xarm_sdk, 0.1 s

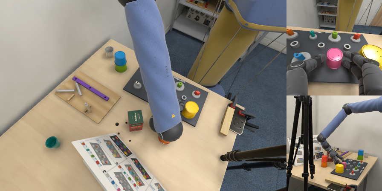R 435 -478 48, -71 37 -60, 45 89 1, 52, tips 0 -38 177, 15 36 178, -15 37 178. Base. Camera 831 -669 783, -49 4 -87, -4 100 7
arm.set_servo_cartesian([435.1, -478.2, 48.1, 179.4, -53.5, 153.4])
arm.set_gripper_position(291)
arm.move_thumb(0.0, -38.1, 176.6)
arm.move_index(15.2, 36.5, 178.0)
arm.move_middle(-15.2, 36.6, 177.8)
base.move(0.0, 0.0, 0.0)

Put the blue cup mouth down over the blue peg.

arm.set_servo_cartesian([435.2, -478.2, 55.4, 179.4, -53.5, 153.4])
arm.set_gripper_position(292)
arm.move_thumb(0.0, -38.0, 176.6)
arm.move_index(15.2, 36.3, 177.9)
arm.move_middle(-15.2, 37.1, 177.8)
base.move(-0.1, 0.0, 0.0)
